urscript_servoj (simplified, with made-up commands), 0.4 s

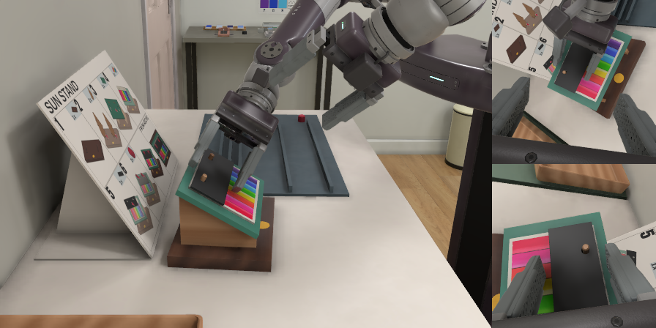R joints -34 77 -3 52 -101 -7 -124, 652 249 122, 59 54 -60, 80 -30 51, 67. L joints 35 13 59 49 -123 -62 -167, 548 328 252, 54 -53 -66, -77 2 -64, 94. Torso joints 718. Base. Camera 826 981 443, -26 -89 -38, -96 28 1
right: servoj([-0.6019, 1.3407, -0.0524, 0.9077, -1.7548, -0.1173, -2.1719])
right: rq_move(72)
left: servoj([0.6092, 0.2191, 1.0376, 0.8602, -2.1548, -1.0902, -2.9231])
left: rq_move(0)
set_torso([0.718])
set_base([0.000, 0.000, 0.0000])

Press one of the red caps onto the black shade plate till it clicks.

right: servoj([-0.6091, 1.2196, 0.0931, 0.8960, -1.6479, -0.1096, -2.2750])
left: servoj([0.6097, 0.2176, 1.0384, 0.8611, -2.1545, -1.0905, -2.9239])
